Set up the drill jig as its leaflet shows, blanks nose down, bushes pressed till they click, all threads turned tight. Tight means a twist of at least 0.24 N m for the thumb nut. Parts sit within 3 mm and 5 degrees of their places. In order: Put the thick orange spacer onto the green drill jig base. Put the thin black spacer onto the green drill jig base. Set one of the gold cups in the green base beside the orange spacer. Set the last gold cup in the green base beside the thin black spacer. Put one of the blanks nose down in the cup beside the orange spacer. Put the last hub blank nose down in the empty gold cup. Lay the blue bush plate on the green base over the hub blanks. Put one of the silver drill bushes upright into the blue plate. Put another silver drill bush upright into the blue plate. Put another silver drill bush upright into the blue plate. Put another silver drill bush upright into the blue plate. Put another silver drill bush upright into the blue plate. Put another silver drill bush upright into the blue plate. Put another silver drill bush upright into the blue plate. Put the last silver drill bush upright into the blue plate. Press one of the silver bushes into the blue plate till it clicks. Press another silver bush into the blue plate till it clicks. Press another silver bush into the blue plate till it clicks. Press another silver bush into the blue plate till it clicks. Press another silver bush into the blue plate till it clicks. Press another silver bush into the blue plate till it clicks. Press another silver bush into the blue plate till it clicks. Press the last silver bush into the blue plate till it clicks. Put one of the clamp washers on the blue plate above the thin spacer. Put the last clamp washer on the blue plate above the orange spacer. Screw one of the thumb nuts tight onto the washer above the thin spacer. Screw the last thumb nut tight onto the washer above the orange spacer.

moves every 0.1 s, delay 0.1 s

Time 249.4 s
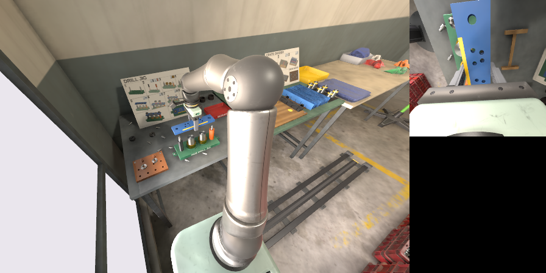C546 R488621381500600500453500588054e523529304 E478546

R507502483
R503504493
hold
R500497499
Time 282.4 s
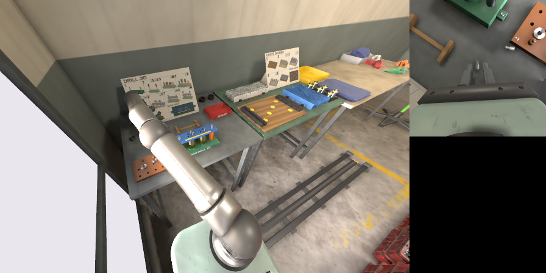C546 R437644393546587480460500408022e461583330 E478546

R501510502500509500500
R501515503
R500515500500502500500
R500511500
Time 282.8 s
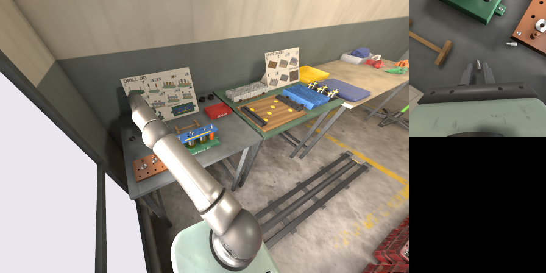C546 R438650393544587476452500412022e461587332 E478546

R500506500
hold
hold
R500501500500500500478
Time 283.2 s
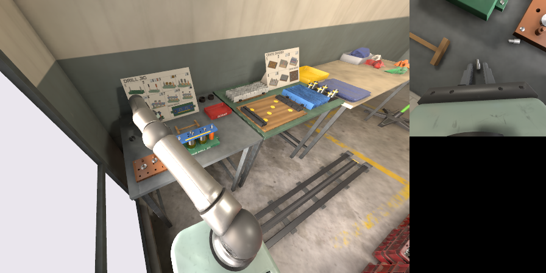C546 R438651393544587476452500412022e461587332 E478546

hold
hold
hold
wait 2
R506490499499498500500
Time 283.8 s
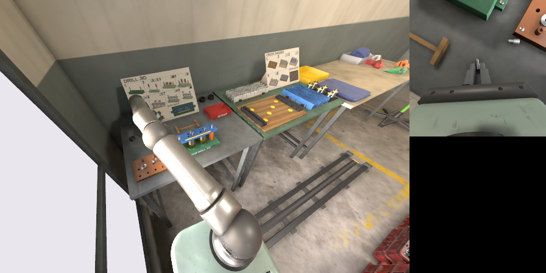C546 R438651393544587476452500412010e461587332 E478546

R513480498498495500500
R521477497494486501500
R525482496489476502500
R524485496486471502500
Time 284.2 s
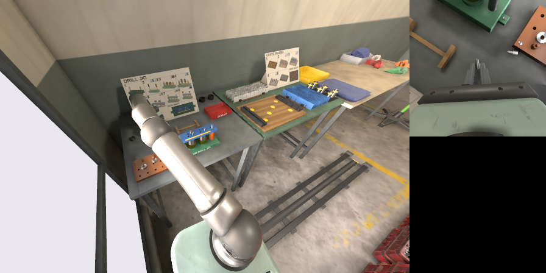C546 R445644392546586477467493406010e464576329 E478546

R521488496484469502500
R519490497483469501500
R517490498483469501500
R516490498482470501500
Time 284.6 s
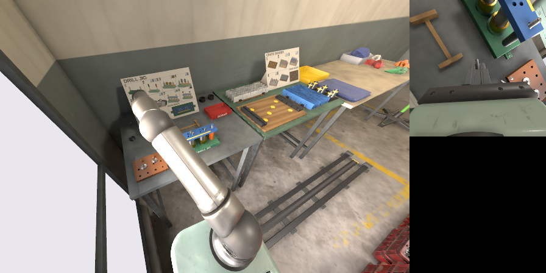C546 R454638391554582481513469406010e467569326 E478546

R517490497481470500500
R517491497480470500500
R517491498479471500500
R517491498479472500500
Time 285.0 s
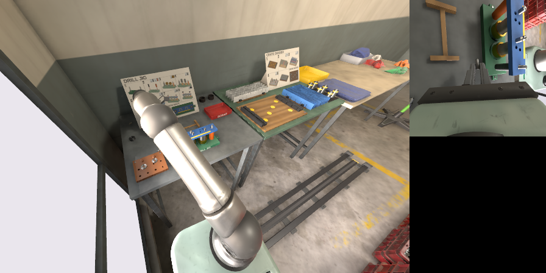C546 R461634390562577484551445434010e471563325 E478546

R516491497478472500500
R517490497478472499500
R517491497477473499500
R516490497476473499500
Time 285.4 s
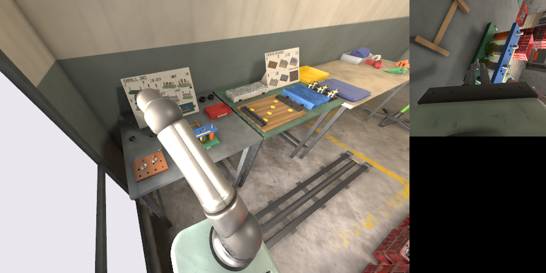C546 R469630388568572487570430482010e476558324 E478546

R517491498476474498500
R517490498476475498500
R516491497475475498500
R517491497474476497500
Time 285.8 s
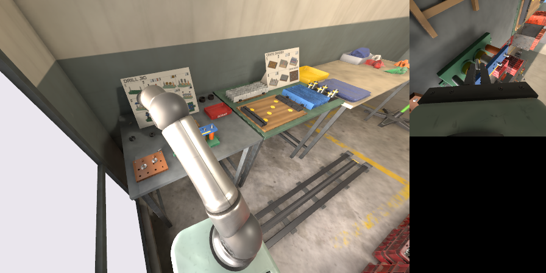C546 R476626387575566490564432536010e480554323 E478546

R517491497474476497500
R517490498473477497500
R517490497473477497500
R518491497472478496500
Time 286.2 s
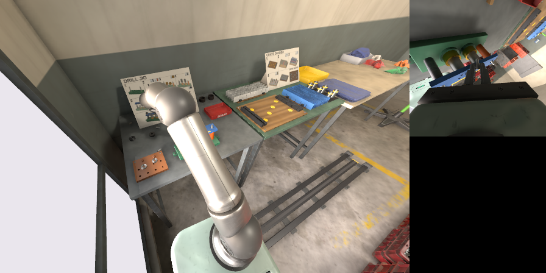C546 R484622386581559493540454579010e485550323 E478546

R519489497472479496500
R523490497474482496500
R526491496477484497500
R522500496485490498500
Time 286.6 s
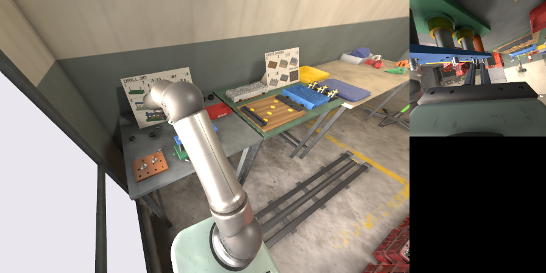C546 R493618385586552496511489599010e491546321 E478546

R514509497493495499500
R506508499
R502503500
hold
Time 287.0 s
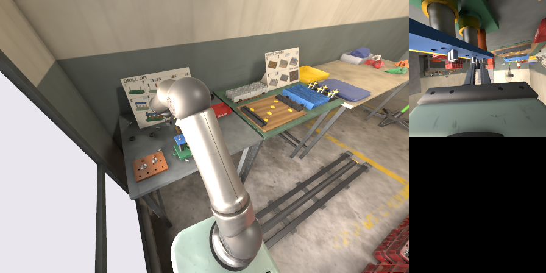C546 R499620384586550497504500600010e492545321 E478546

R500500500
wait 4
R500502500
R500504501
R500505501
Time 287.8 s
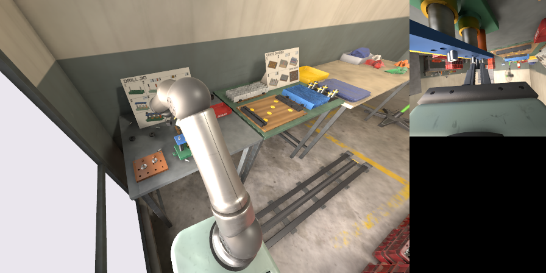C546 R499620384586550497504500600010e492546321 E478546

R500505500
R500504500
R500502500
hold
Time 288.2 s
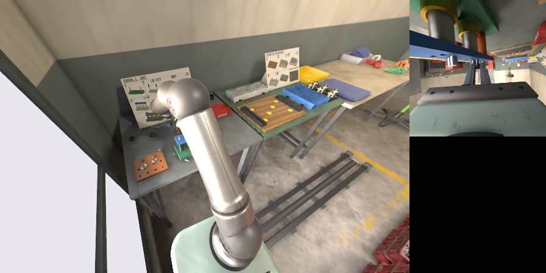C546 R499622384586550497504499600010e492546322 E478546

hold
R500503500
R500505500
hold
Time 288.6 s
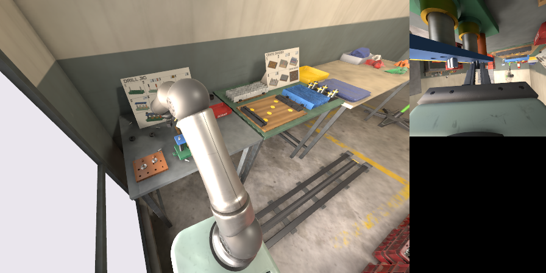C546 R499623384586550497504499600010e491546322 E478546

R500501500
hold
hold
R500500500500500500510
R500500500500500500508
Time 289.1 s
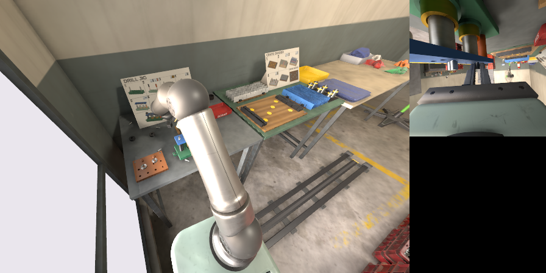C546 R499624384586550497504499600021e491547322 E478546

hold
hold
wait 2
R498487499
R493475498500500501500
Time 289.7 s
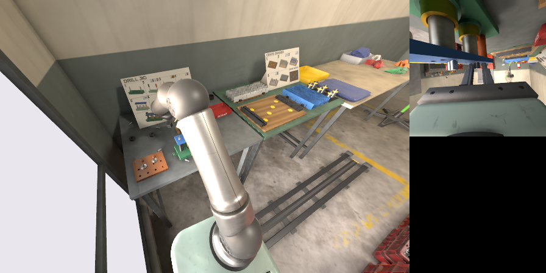C546 R498621384586550497504500600018e492546321 E478546

R478481494504502505500
R464494491507504509500
R463501491508506511500
R469504492509507512500
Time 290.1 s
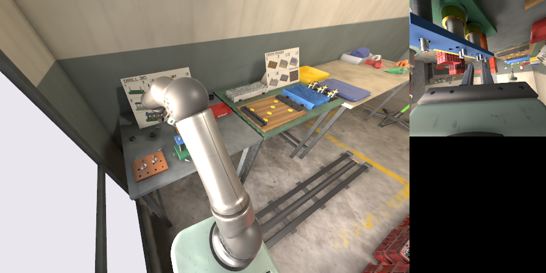C546 R486617381580560497510492599018e491544318 E478546

R473506493509508513500
R473506493508508514517
R474506494508508514500
R474505493508509514500
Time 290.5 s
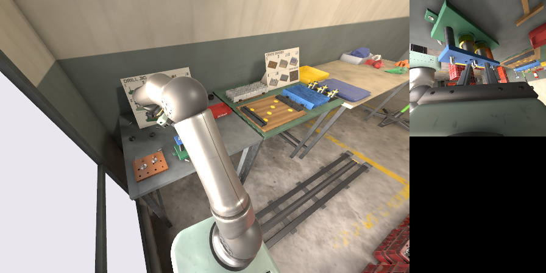C546 R474619378565576497524482595035e491542316 E478546

R474505493507509514500
R473506494507509514500
R473506493507509514500
R474507493506510514500
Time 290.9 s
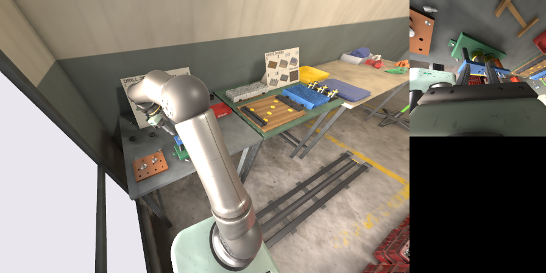C546 R462622374548588498541479589035e492540313 E478546

R475508494505510514500
R475509494504510514500
R475511493504511514500
R476513494504511514500
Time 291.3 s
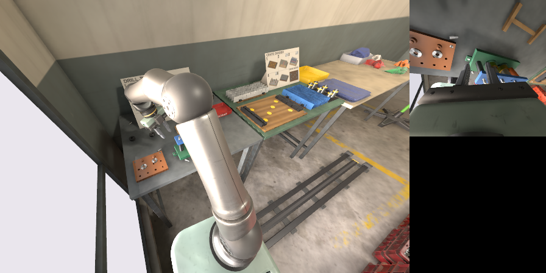C546 R451626372528596499559484579035e493539311 E478546

R478516495503511514500
R480519495502511514500
R481526495502510513500
R483531496502509512500
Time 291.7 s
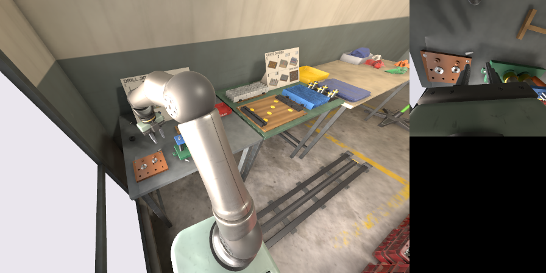C546 R441635369508600499574494567035e494538311 E478546

R489530497501506508500
R495524499500503504500
R498514499
hold
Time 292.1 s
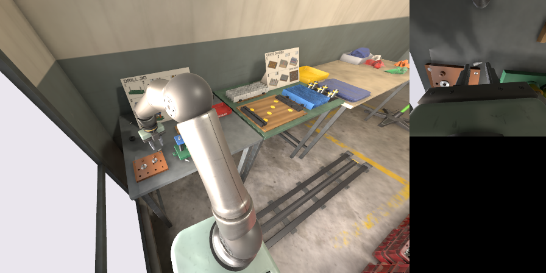C546 R438645368500600500578500563035e493540313 E478546

hold
hold
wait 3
R500507500500499500500
R500514501500497500500
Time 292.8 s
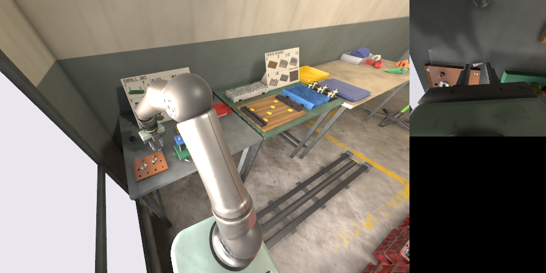C546 R438645368500600500578500563035e492540314 E478546

R499515501500497500500
R499512500500498500500
R500508500
R500504500
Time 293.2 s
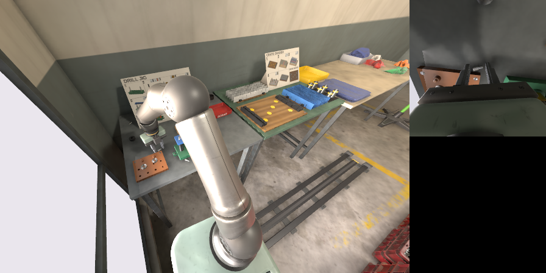C546 R438652369500600500575500566035e491542316 E478546

R500501500
R500501500500500500475
R500500500
hold
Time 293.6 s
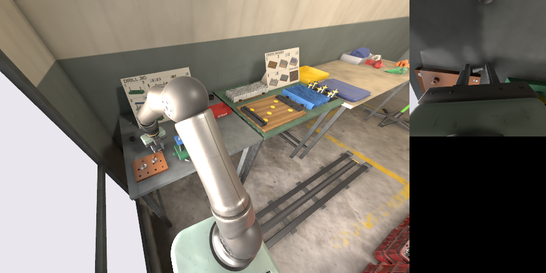C546 R438652369500600500575500566024e491543316 E478546

hold
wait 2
R500488502500499500500
R499478506500498500500
R498484515500492500500
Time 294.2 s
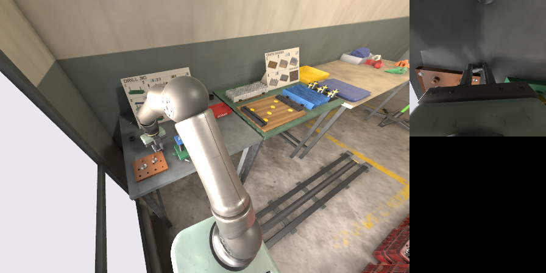C546 R438649369500600500575500567024e492541315 E478546

R496498523500485500500
R496506527500483500500
R496508525500484500500
R497511517500489500500
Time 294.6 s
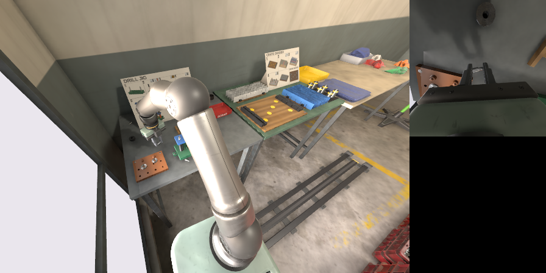C546 R436648380500600499557500582024e491547323 E478546

R498513509
R500509503501499501500
R500504501
R500501500
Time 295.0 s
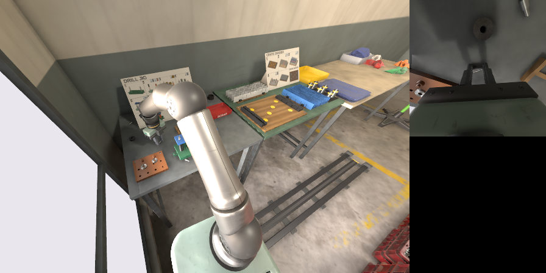C546 R436652383500600500553500585024e490549325 E478546

hold
hold
R500500500500500500510
R500500500500500500508
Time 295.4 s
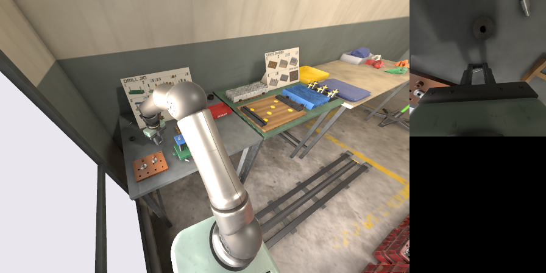C546 R436652383500600500553500585034e490549325 E478546

hold
hold
hold
hold
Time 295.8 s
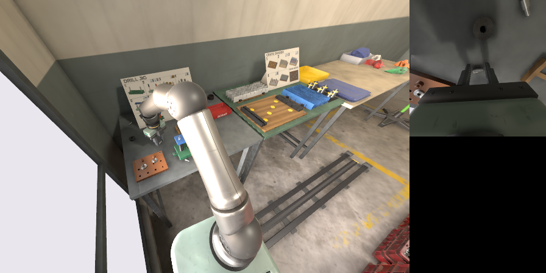C546 R436652383500600500553500585032e490549325 E478546

R500491500501502499500
R500482500502506499500
R500485499504515498500
R500493499507525496490
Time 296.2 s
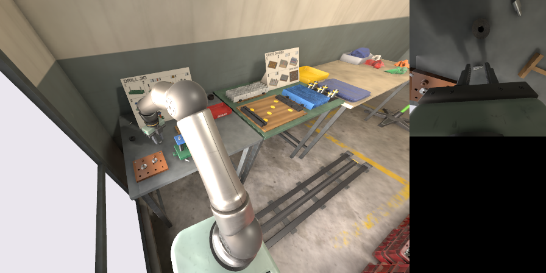C546 R436647383502600503563496578032e489547322 E478546

R500497499510530496500
R500497499512532498500
R500498499512532499500
R500498499512531500500
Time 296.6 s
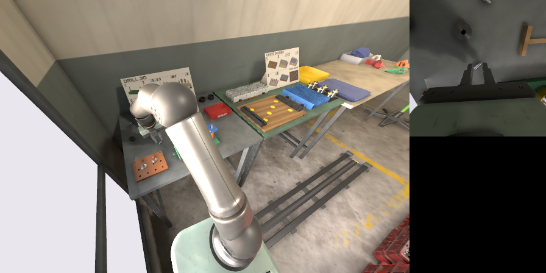C546 R436646382510598517591484539022e483545313 E478546

R500497499513531501500
R500497499514531502500
R500497499515531503500
R500498499515530504500
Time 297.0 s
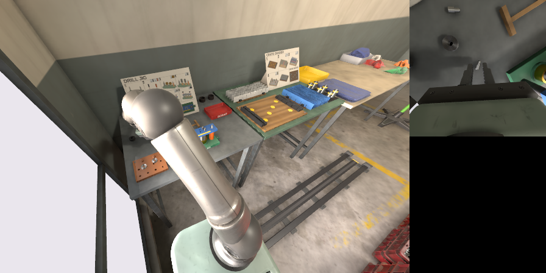C546 R436645382519593530598484489022e476545304 E478546

R500498498515528505500
R500498498515525505500
R499499498512519504500e489503488
R499501499508513503500
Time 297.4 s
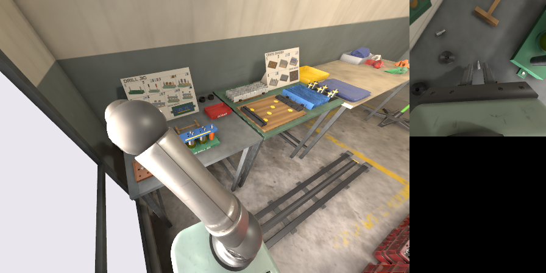C546 R436644381525588541588497452022e470546297 E478546

R501501500504507502500
hold
hold
hold
hold
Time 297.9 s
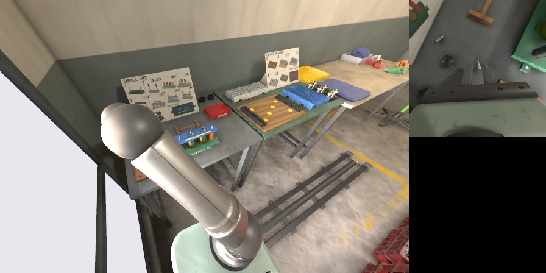C546 R436644381526587543585500447022e469546296 E478546

hold
R501503499500493500500
R502508499500487500500
R502513499500490500500
R500517500
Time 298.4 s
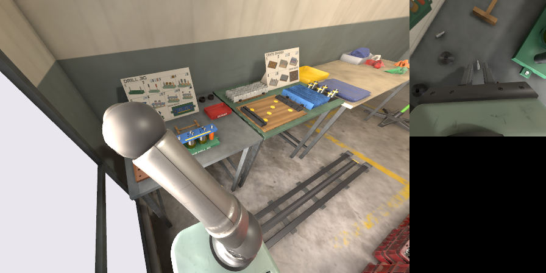C546 R436647381521586546591500458022e470545296 E478546

R500513500500499500500
R500506500
R500502500
hold
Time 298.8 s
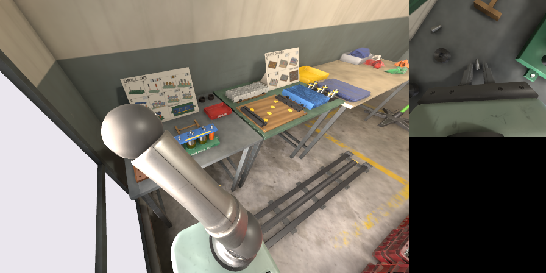C546 R436651381521586546591500459022e469546296 E478546

R500500500499500500478
hold
R500501500500500500500
hold
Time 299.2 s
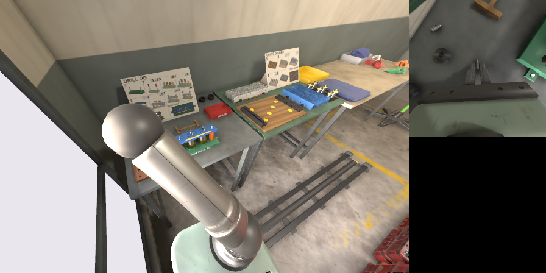C546 R436651381520587545591500459010e469546297 E478546

hold
hold
R506489500499499499500
R513479500498498497500
R523474501494493492500
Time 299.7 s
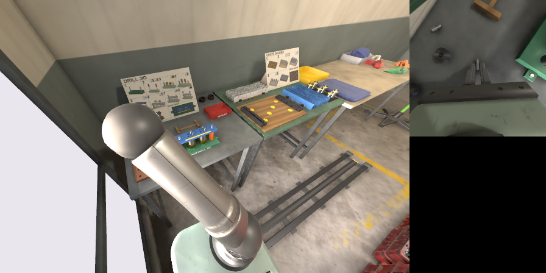C546 R439646381521587545592498461010e472544296 E478546

R530476501489487485500
R531478501485483481500
R527482501482482479500
R525484501480481479500
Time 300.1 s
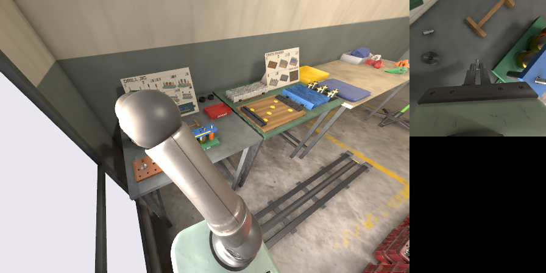C546 R450638381533588535594472482010e480540300 E478546

R525484501479481480500
R525483500478481481500
R525483501477481482500
R525483501476482484500
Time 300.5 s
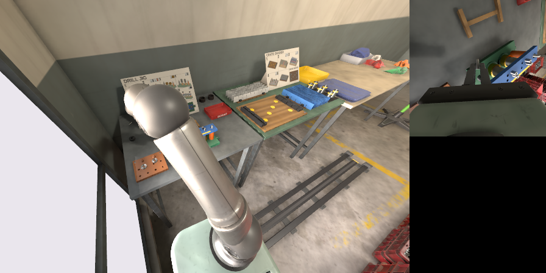C546 R461630381551584519581446523010e482542306 E478546

R525484501474483485500
R525484500473483485500
R525483500473483486500
R525483501472484487500
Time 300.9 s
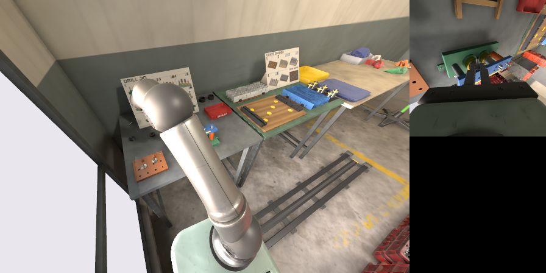C546 R472623381566575503557448564010e483545313 E478546

R525483501471485488500
R526484501471486489500
R528486500471487490500
R531493501473490492500
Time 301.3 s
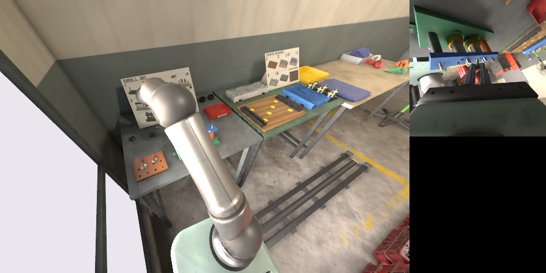C546 R484616382579561489532475591010e485547318 E478546

R532501501478492494500
R522511501486495496500
R508517500494498498500
R502513500
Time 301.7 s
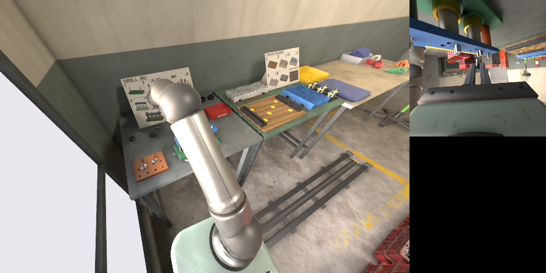C546 R495618382585550482521500598010e486550323 E478546

hold
hold
hold
hold
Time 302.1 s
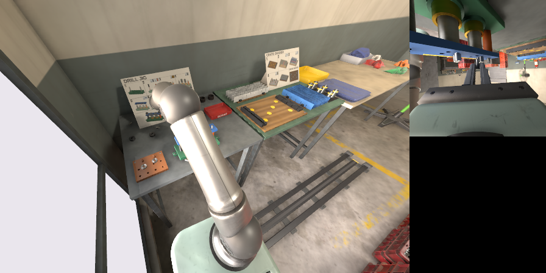C546 R495620382585550482521500598010e486550323 E478546

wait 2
R499503500
R499505501
R500506501
R500506500
hold
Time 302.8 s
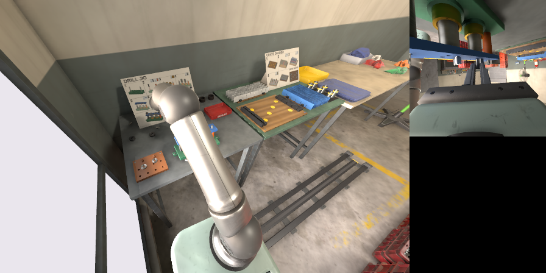C546 R495622382585550482521500598010e485551324 E478546

hold
hold
R500503500
R500505500
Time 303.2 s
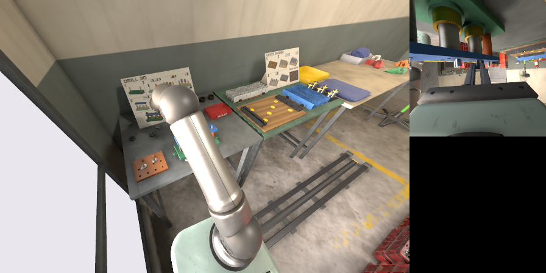C546 R495623382585550482521500598010e485551324 E478546

R500504500
hold
hold
R500500500500500500510
R500500500500500500508
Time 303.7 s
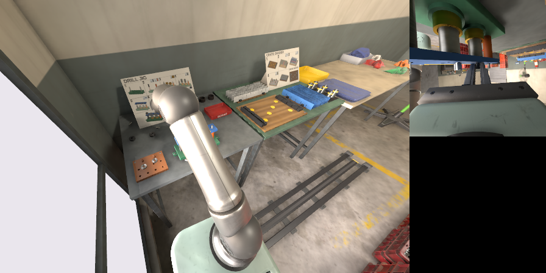C546 R495624382585550482521500598010e485551324 E478546

hold
hold
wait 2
R496490502
R489483505502501501500
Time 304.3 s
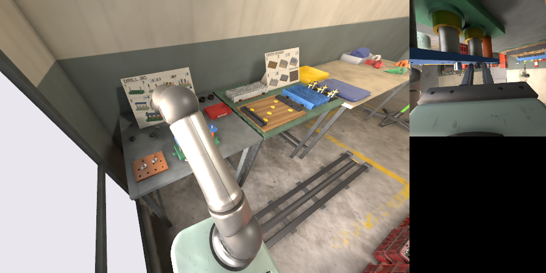C546 R495623382585550482521500598018e485551324 E478546

R473493513509504505500
R460509520516507508500
R457517521522511512500
R460517519527514516517
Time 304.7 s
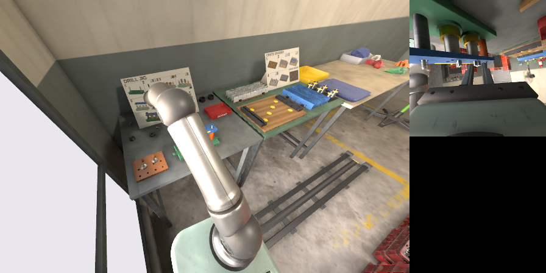C546 R482623389578560485529486595018e481556326 E478546

R461515518528517518500
R461515519526519519500
R462516519525521520500
R462515519523522521500
